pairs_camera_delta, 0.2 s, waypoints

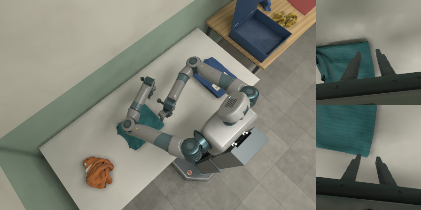R 49 107 1569, -12 45 89, 74 -56 38, 44. L -94 -45 1626, -12 45 89, 74 -56 38, 44. Base. Camera 2425, -1 -35 -94

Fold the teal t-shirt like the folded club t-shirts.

R: position x=+1 y=-2 z=+0 | L: position x=+2 y=-2 z=+0 rotation rx=+0.0 ry=+0.0 rz=+0.0
